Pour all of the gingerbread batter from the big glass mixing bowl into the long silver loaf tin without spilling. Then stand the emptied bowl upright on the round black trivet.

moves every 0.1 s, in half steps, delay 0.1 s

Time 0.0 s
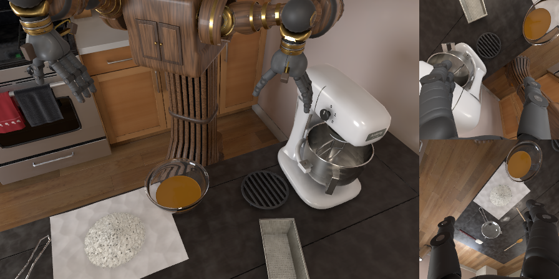C544 R403608408500600500593500462126t500425645i523574647m500574647r477574647e402579489 L547628422500600500407500537126t500576645i523426647m500426647r477426647e589594493

hold
R500496500e500496500 L500496500
R500486500e500486500 L500486500e500486500
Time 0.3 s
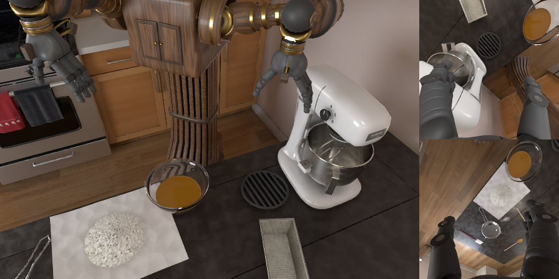C544 R403608408500600500593500462126t500425645i523574647m500574647r477574647e402579489 L547628422500600500407500537126t500576645i523426647m500426647r477426647e589594493

R499472502e500474500 L499472502e500474500
R499460502e499470497 L499460502e499460502
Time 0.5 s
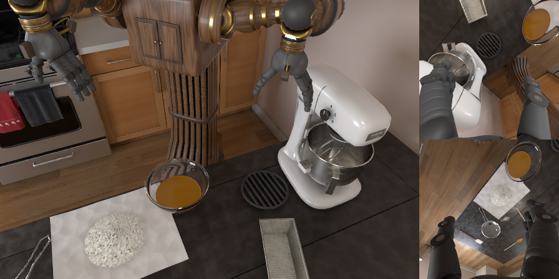C544 R403606408500600500593500462126t500425645i523574647m500574647r477574647e402577489 L547626422500600500407500537126t500576645i523426647m500426647r477426647e589592493

R499450502e499466497 L499450502e498444504
R500444500e500456500 L499444502e495432507
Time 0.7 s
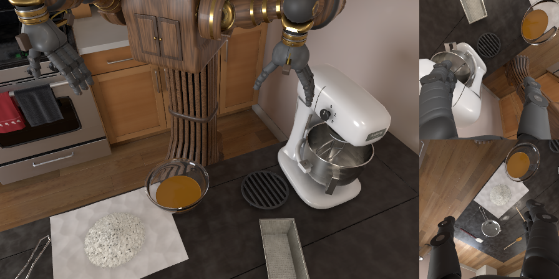C544 R403601408500600500593500462126t500425645i523574647m500574647r477574647e402574489 L547621422500600500407500537126t500576645i523426647m500426647r477426647e589588493

R500450500e500454500 L500450500e498444504
R500452500e500454500 L500454500e500454500
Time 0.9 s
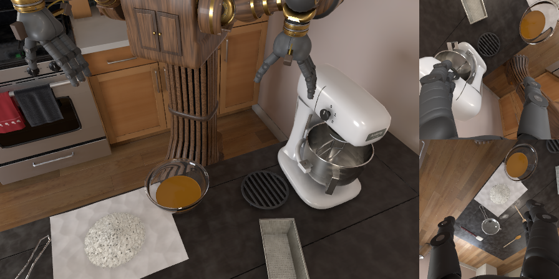C544 R403596408500600499593500462126t500425645i523574647m500574647r477574647e402569488 L547616422500600500407500537126t500576645i523426647m500426647r477426647e589580494

R500454500e500454500 L500454500e500456500
R501454498e500456500 L500456500e500458500
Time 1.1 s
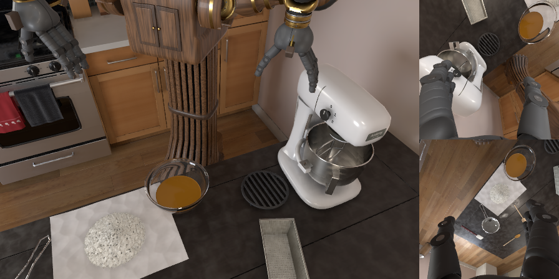C544 R403591408500600499593500462126t500425645i523574647m500574647r477574647e402564488 L547611422500600500407500537126t500576645i523426647m500426647r477426647e589575494

R500456500e500456500 L500456500e500458500
R500454500e500456500 L499456502e500458500
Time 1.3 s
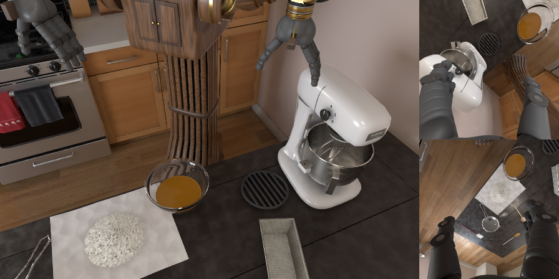C544 R403585408500600499593500462126t500425645i523574647m500574647r477574647e401559488 L547605422500600500407500537126t500576645i523426647m500426647r477426647e589570494

R500454500e500456500 L499454502e500456500
R500454500e500456500 L499454502e499454502
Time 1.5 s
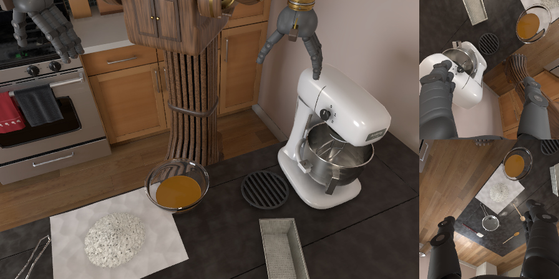C544 R403581408500600499593500462126t500425645i523574647m500574647r477574647e401554488 L547601422500600500407500537126t500576645i523426647m500426647r477426647e589565494

R500456500e500456500 L502456501e500458500
R500462500e501460498 L502462501e504474495
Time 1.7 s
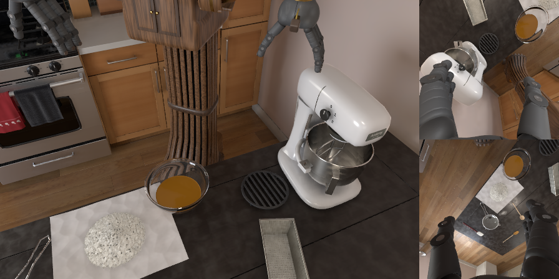C544 R403576408500600499593500462126t500425645i523574647m500574647r477574647e402549488 L547596422500600500407500537126t500576645i523426647m500426647r477426647e589560494

R500474500e503458503 L500474500e505490493
R501488498e503474503 Le502496496
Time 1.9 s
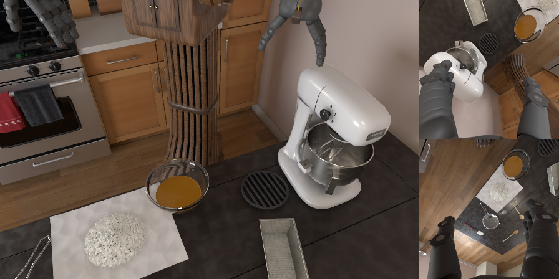C544 R403571408500600500593500462126t500425645i523574647m500574647r477574647e401544488 L547591422500600500407500537126t500576645i523426647m500426647r477426647e589557493

Re501496503 L500498500
hold
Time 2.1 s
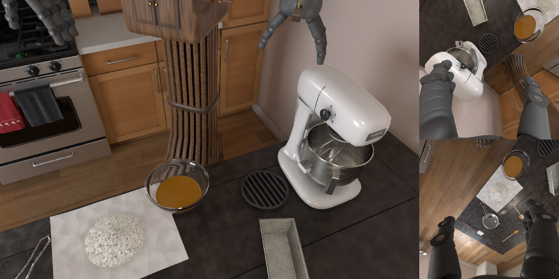C544 R403570408500600500593500462126t500425645i523574647m500574647r477574647e402541489 L547591422500600500407500537126t500576645i523426647m500426647r477426647e590557493

R499498502
hold
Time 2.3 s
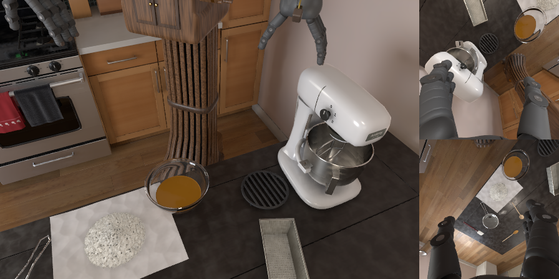C544 R403570408500600500593500462126t500425645i523574647m500574647r477574647e402541489 L547591422500600500407500537126t500576645i523426647m500426647r477426647e589556493

Lt500497500i500503500m500503500r500503500
L491506505504494502500t500489500i500511500m500511500r500511500
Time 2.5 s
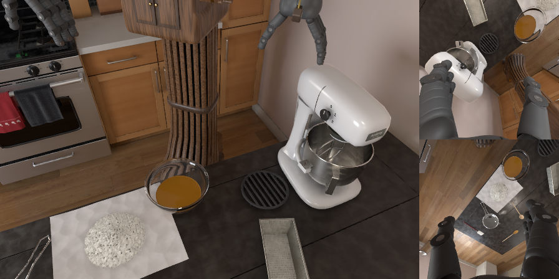C544 R403570408500600500593500462126t500425645i523574647m500574647r477574647e402541489 L547591422500600500407500537126t500576645i523426647m500426647r477426647e589556493

L478518505508486506500t500488500i500512500m500512500r500512500
L466526507512478508500t500489500i500511500m500511500r500511500
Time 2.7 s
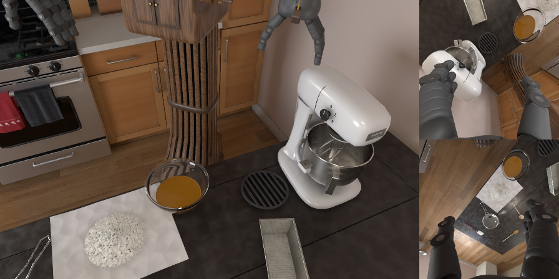C544 R403570408500600500593500462126t500425645i523574647m500574647r477574647e402541489 L546592423499600502406498534119t500570645i523433647m500433647r477433647e589555493

L457532509514472508500t500492500i500511500m500511500r500511500
L449538510516470507500t500493500i500511500m500511500r500511500
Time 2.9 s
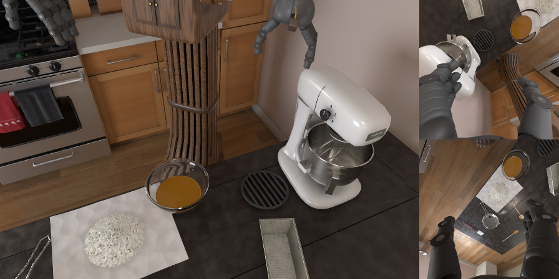C544 R403570408500600500593500462126t500425645i523574647m500574647r477574647e402541489 L542595423495600507403494525107t500563645i523439647m500439647r477439647e588552492

L448540510517470510500i500511500m500511500r500511500
L447540507517468510500t500494500i500511500m500511500r500511500
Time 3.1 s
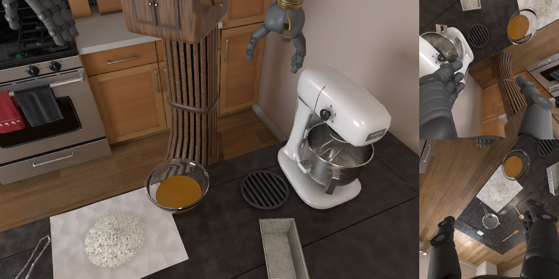C544 R403570408500600500593500462126t500425645i523574647m500574647r477574647e402541489 L536600425492599513401490513096t500560646i523446647m500446647r477446647e586547491

L447540507517468510500t500493499i500511500m500511500r500511500
L448540508517468510500t500492499i500511500m500511500r500511500
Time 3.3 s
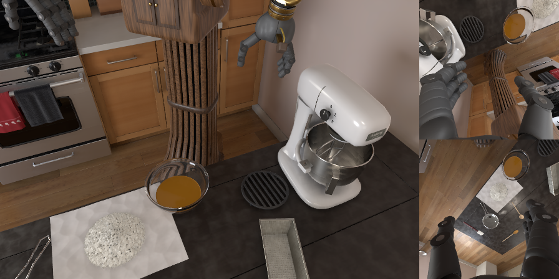C544 R403570408500600500593500462126t500425645i523574647m500574647r477574647e402541489 L530604425486597518401486500088t500557646i523452647m500452647r477452647e583543489

L447542507516468509500t500491500i500512500m500512500r500512500
L447542507516468509500t500490500i500512500m500512500r500512500
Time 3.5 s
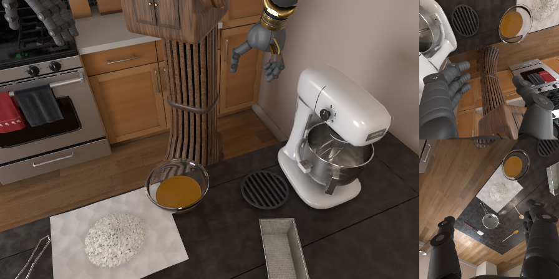C544 R403570408500600500593500462126t500425645i523574647m500574647r477574647e402541489 L524609426480595523402483487077t500553645i523459647m500459647r477459647e580540486

L447542507516468509500t500490500i500505500m500505500r500505500
L447542507518468508500t500490500i500505500m500505500r500505500
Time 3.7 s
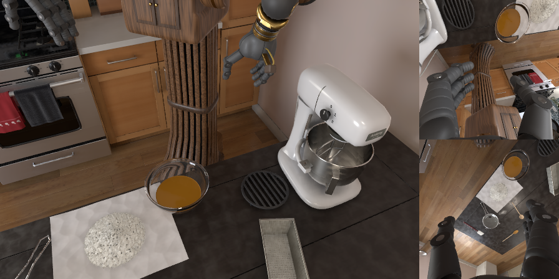C544 R403570408500600500593500462126t500425645i523574647m500574647r477574647e402541489 L518614427474593526405481474065t500548645i523465647m500465647r477465647e577538484

L446542509518468508500t500490500i500503500m500503500r500503500
L446542509516468509500t500489500
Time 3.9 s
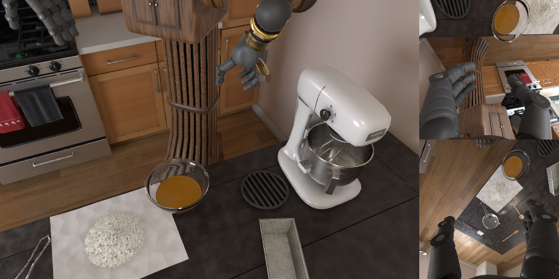C544 R403570408500600500593500462126t500425645i523574647m500574647r477574647e402541489 L513617428470591528409481464060t500544645i523466647m500466647r477466647e573536480

L448542510514468508500t500495499i500504499m500504499r500504499
L449542510515468506500t500498500i500501500m500501500r500501500
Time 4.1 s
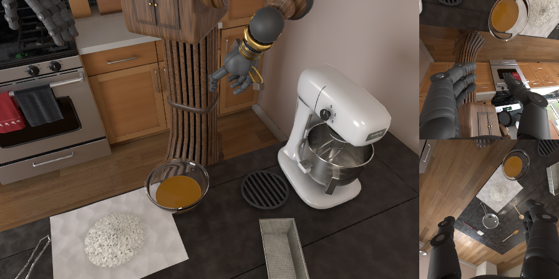C544 R403570408500600500593500462126t500425645i523574647m500574647r477574647e402541489 L505623429462587530416481449051t500537645i523469647m500469647r477469647e571535477

L451542511516466507500t500496499i500502499m500502499r500502499
L450542513516466507500t500486497i500506499m500506499r500506499
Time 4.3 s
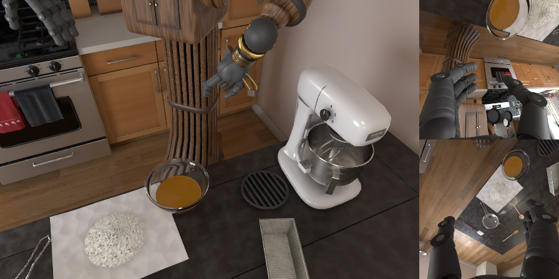C544 R403570408500600500593500462126t500425645i523574647m500574647r477574647e402541489 L500628430457585530423483438049t500536645i523470647m500470647r477470647e568535474

L450540513515468506500t500499500i500501500m500501500r500501500
L452538514513466506500t500499500i500498500m500498500r500498500
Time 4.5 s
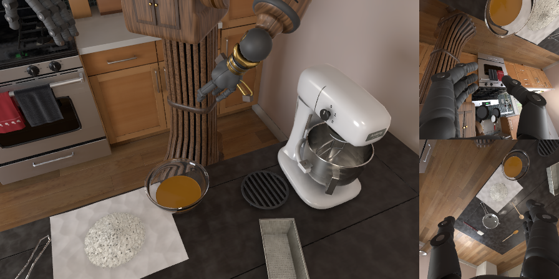C544 R403570408500600500593500462126t500425645i523574647m500574647r477574647e402541489 L496632431452582530430485430044t500533644i523471646m500471646r477471646e566536471

L456538515514466504500t500503501
L460536517515466505500
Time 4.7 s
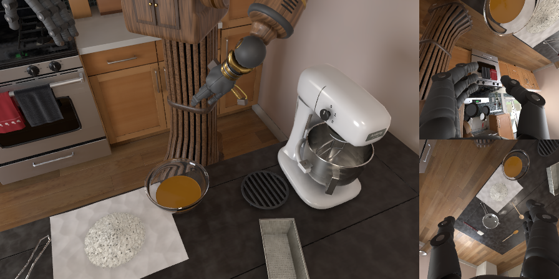C544 R403570408500600500593500462126t500425645i523574647m500574647r477574647e402541489 L490636432447580528440488421041t500531644i523472646m500472646r477472646e564536469

L461536518513466506500
L464534521513466506500
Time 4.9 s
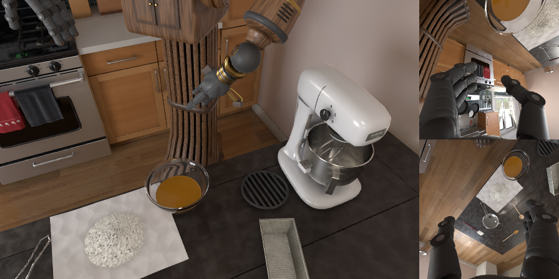C544 R403570408500600500593500462126t500425645i523574647m500574647r477574647e402541489 L484641435441577525454493412045t500532645i523469646m500469646r477469646e562537466

L469532521514466504500
L472530523512466503500
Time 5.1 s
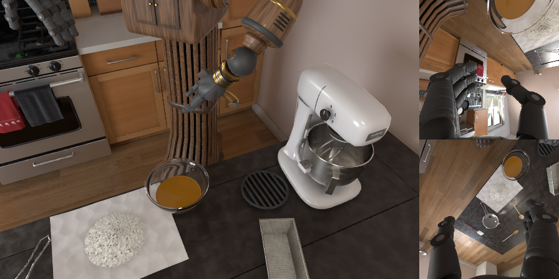C544 R403570408500600500593500462126t500425645i523574647m500574647r477574647e402541489 L480645437437574521466497406045t500532645i523469646m500469646r477469646e561539465

L474528524512464503500
L478526525512464503500
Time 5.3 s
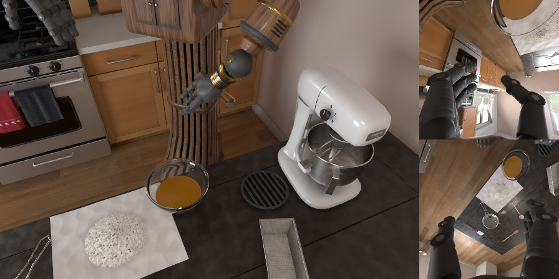C544 R403570408500600500593500462126t500425645i523574647m500574647r477574647e402541489 L477648439433573515479501402045t500532645i523469646m500469646r477469646e562541464

L483526528512466503500
L487526529511466505500
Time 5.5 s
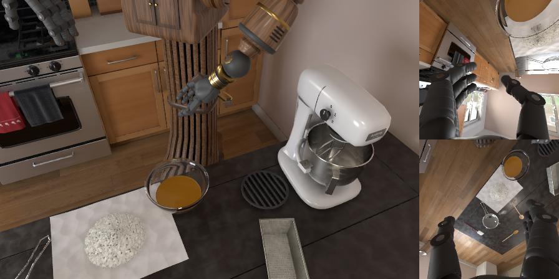C544 R403570408500600500593500462126t500425645i523574647m500574647r477574647e402541489 L475651442431572510492506400045t500532645i523469646m500469646r477469646e563544464

L491524529513464506500
L495524531512466508500
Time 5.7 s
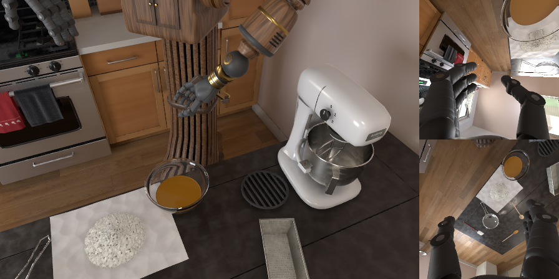C544 R403570408500600500593500462126t500425645i523574647m500574647r477574647e402541489 L473654445429570503505510401045t500532645i523469646m500469646r477469646e566548464

L498526530509466509500
L501528531508466512500
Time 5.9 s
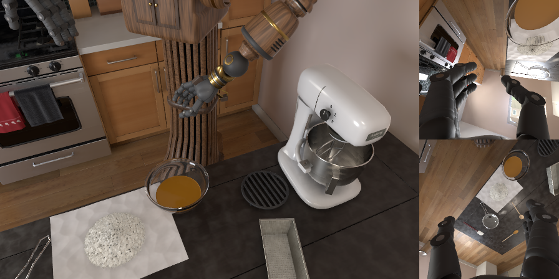C544 R403570408500600500593500462126t500425645i523574647m500574647r477574647e402541489 L473657448427568497518515403045t500532645i523469646m500469646r477469646e571554466

L503526532507466514500
L507526534504468515500
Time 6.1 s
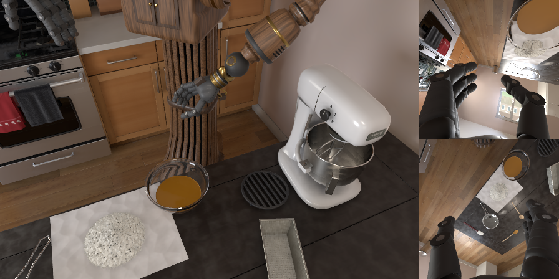C544 R403570408500600500593500462126t500425645i523574647m500574647r477574647e402541489 L473660451424564489530519407045t500532645i523469646m500469646r477469646e578563471

L508526532502470514500
L510526531500472515500
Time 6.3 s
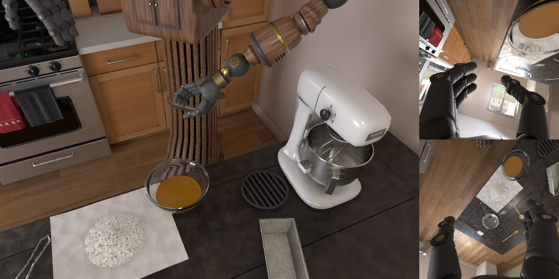C544 R403570408500600500593500462126t500425645i523574647m500574647r477574647e402541489 L474662453423561482538522410045t500532645i523469646m500469646r477469646e585574478

L510524531499472517500
L513520530499470517500
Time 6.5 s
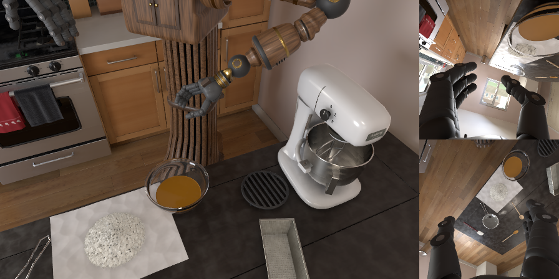C544 R403570408500600500593500462126t500425645i523574647m500574647r477574647e402542489 L475666457422555472548525416045t500532645i523469646m500469646r477469646e591586489

L514518528498472514500
L515518526498472514500
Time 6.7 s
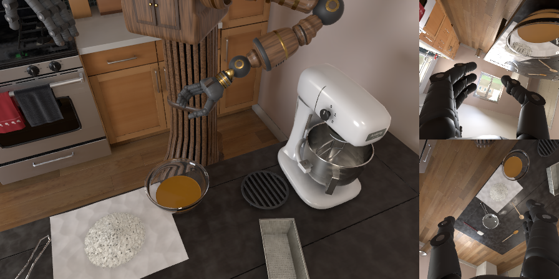C544 R403570408500600500593500462126t500425645i523574647m500574647r477574647e402542488 L477668460422550462556528422045t500532645i523469646m500469646r477469646e594598504

L518520523500468515500
L520520520502466516500
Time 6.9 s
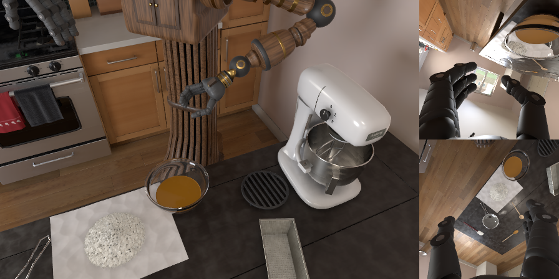C544 R403570408500600500593500462126t500425645i523574647m500574647r477574647e402542488 L479670463424545453562531428045t500532645i523469646m500469646r477469646e594607519

L518522514504468515500
L516522509506468516500
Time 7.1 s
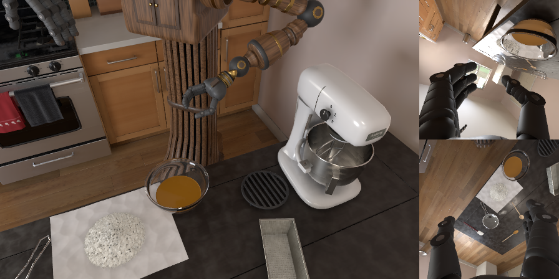C544 R403570408500600500593500462126t500425645i523574647m500574647r477574647e402542488 L481672465428541444569535437045t500532645i523469646m500469646r477469646e591615536

L517524501511468516500
L516524494514470517500
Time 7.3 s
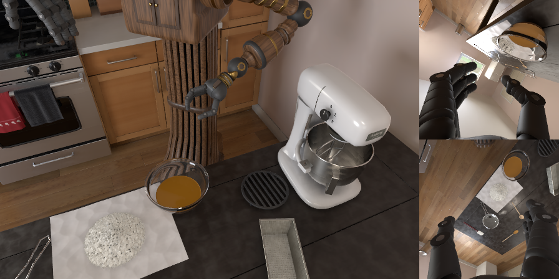C544 R403570408500600500593500462126t500425645i523574647m500574647r477574647e402542488 L483675465433539437574541447045t500532645i523469646m500469646r477469646e585621551

L513522490516472518500
L512522488516472518500
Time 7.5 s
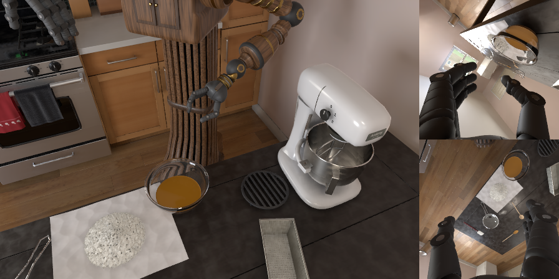C544 R403570408500600500593500462126t500425645i523574647m500574647r477574647e402542488 L484678464438538432576549458045t500532645i523469646m500469646r477469646e579624559

L510520487516472518500
L506518485518474519500
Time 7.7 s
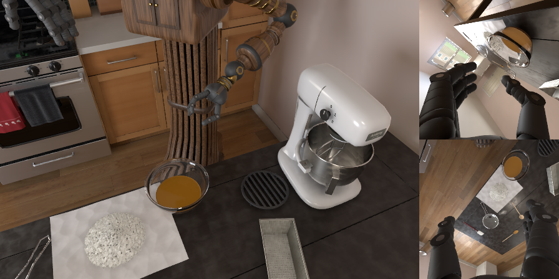C544 R403570408500600500593500462126t500425645i523574647m500574647r477574647e402542488 L486680463443538427577557470045t500532645i523469646m500469646r477469646e574628564

L505518485521474518500
L503518484521474518500
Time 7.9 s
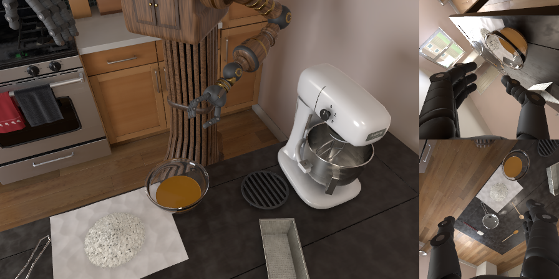C544 R403570408500600500593500462126t500425645i523574647m500574647r477574647e402542488 L487682461447540425575564482045t500532645i523469646m500469646r477469646e569631568

L502516481519474517500
L500516480519474517500
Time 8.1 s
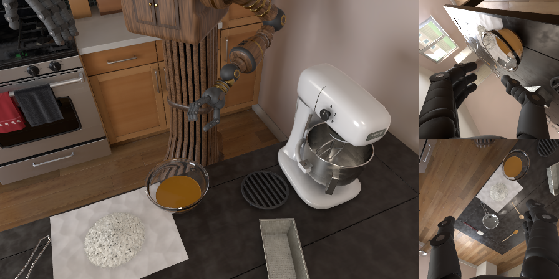C544 R403570408500600500593500462126t500425645i523574647m500574647r477574647e402542488 L487684460451542423572569491045t500532645i523469646m500469646r477469646e564635570

L496518481521474518500
L493518482521474518500
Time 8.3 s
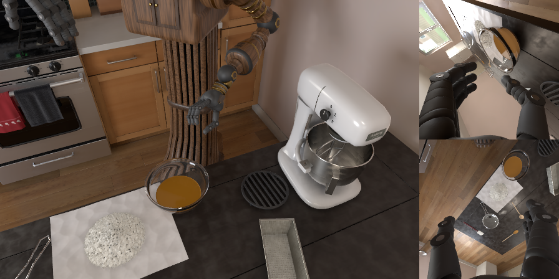C544 R403570408500600500593500462126t500425645i523574647m500574647r477574647e402542488 L487686457457545421566575506045t500532645i523469646m500469646r477469646e559638572

L491518481521476518500
L489518480521476518500
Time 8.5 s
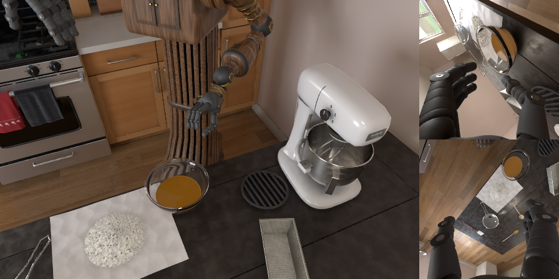C544 R403570408500600500593500462126t500425645i523574647m500574647r477574647e402542488 L486688455462548421560578519045t500532645i523469646m500469646r477469646e553642573

L487520479521476518500
L485520480521476518500
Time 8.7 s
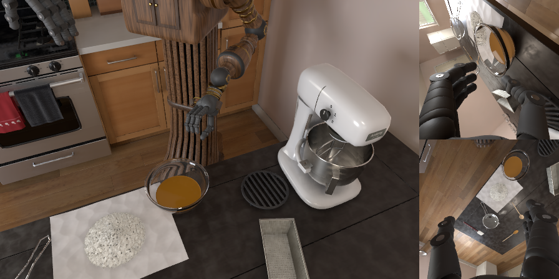C544 R403570408500600500593500462126t500425645i523574647m500574647r477574647e402542488 L485690453464551422554580527045t500532645i523469646m500469646r477469646e547646573

L482520481522476519500
L479520482521476518500
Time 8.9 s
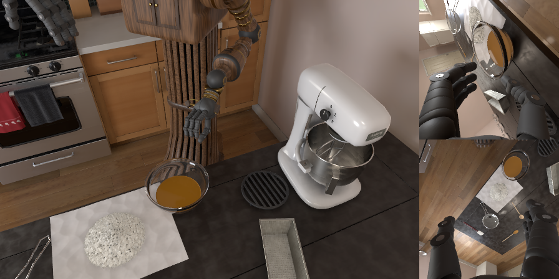C544 R403570408500600500593500462126t500425645i523574647m500574647r477574647e402542488 L484693451468555423545581538045t500532645i523469646m500469646r477469646e540650572

L480518485519478517500
L482514487518480514500
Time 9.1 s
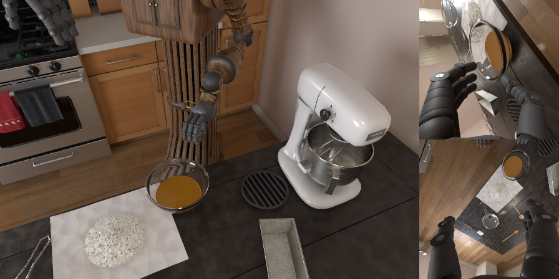C544 R403570408500600500593500462126t500425645i523574647m500574647r477574647e402542488 L481695448472559425533580550045t500532645i523469646m500469646r477469646e533653571

L487512490513484510500
L490508493509490509500
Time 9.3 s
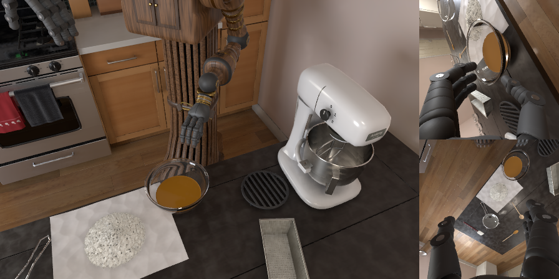C544 R403570408500600500593500462126t500425645i523574647m500574647r477574647e402542488 L479697447473562426527578556045t500532645i523469646m500469646r477469646e528656569

hold
L500500500
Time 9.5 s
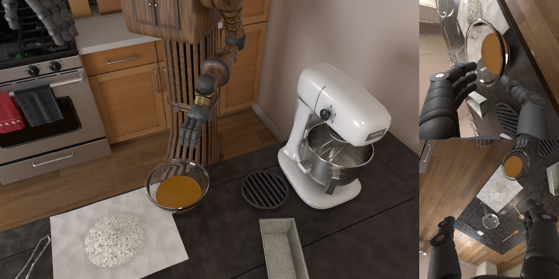C544 R403570408500600500593500462126t500425645i523574647m500574647r477574647e402542488 L478698446474564428521577561045t500532645i523469646m500469646r477469646e525657568

hold
hold
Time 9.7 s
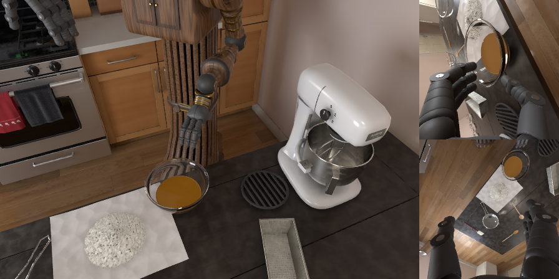C544 R403570408500600500593500462126t500425645i523574647m500574647r477574647e402542488 L478698446474564428521577561045t500532645i523469646m500469646r477469646e525657568

L499518493t500497500i500504500m500504500r500504500
L496538485500498500500t500494499i500503500m500503500r500503500
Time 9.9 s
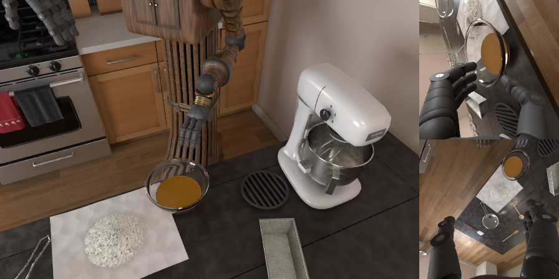C544 R403570408500600500593500462126t500425645i523574647m500574647r477574647e402542488 L478698446474564428521577561045t500532645i523469646m500469646r477469646e525657568

L494552480t500497500
L493560477t500496500i500504500m500504500r500504500
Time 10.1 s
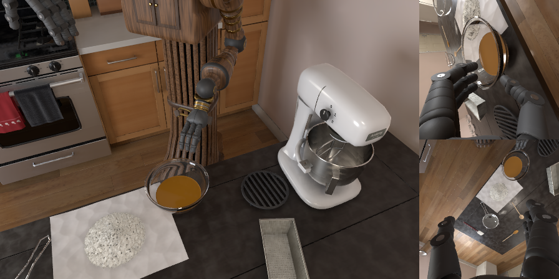C544 R403570408500600500593500462126t500425645i523574647m500574647r477574647e402542488 L477704444475564428521577561040t500529644i523472646m500472646r477472646e524658566

L493562475t500496500i500504500m500504500r500504500
L493560477500498500500i500504500m500504500r500504500
